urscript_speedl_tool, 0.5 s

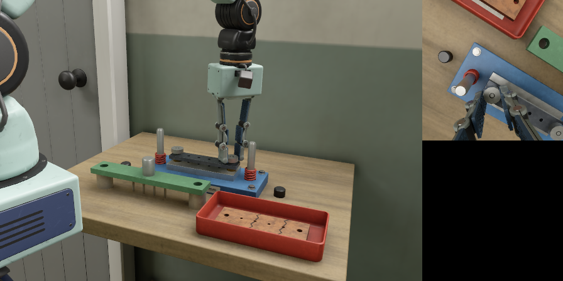R 51 273 758, 0 100 0, -90 0 -43, 25. Base. Camera 355, 1 31 95, 100 -3 0

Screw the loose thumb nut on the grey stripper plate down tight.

speedl(in_tool([-0.001, 0.000, 0.000, -0.01, -0.02, -0.36]), a=5)
rq_move(183)
set_base([0.000, 0.000, 0.000])
